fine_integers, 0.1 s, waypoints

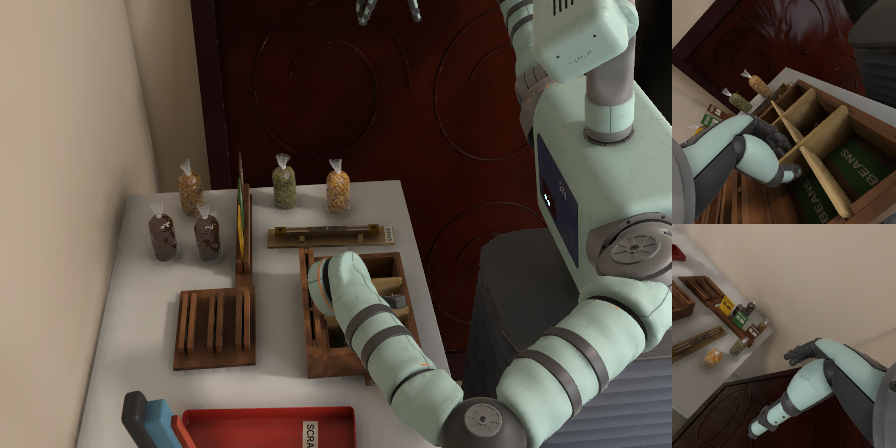R 335 -396 349, 0 0 -100, 100 0 0, 81, tips 13 -10 103, 18 89 104, 3 90 105. L 449 51 57, -9 -2 -100, -1 100 -2, 18, tips 13 -24 105, 18 -55 105, 4 -55 105. Base. Camera 545 837 923, -7 -76 -65, -100 9 0
33463,-39598,34855,-22177,-22208,8,8060,1260,-1035,10330,1784,8898,10428,338,8962,10528,44864,5125,5686,80,-30488,331,1828,1258,-2397,10458,1790,-5495,10489,367,-5474,10536,0,0,0

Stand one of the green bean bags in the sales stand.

33403,-39582,34763,-22186,-22218,7,8060,1258,-1031,10331,1784,8896,10429,337,8961,10529,43959,6210,11686,-37,-30478,365,5641,1250,-386,10468,1793,-7458,10526,364,-7427,10543,-31,16,-1
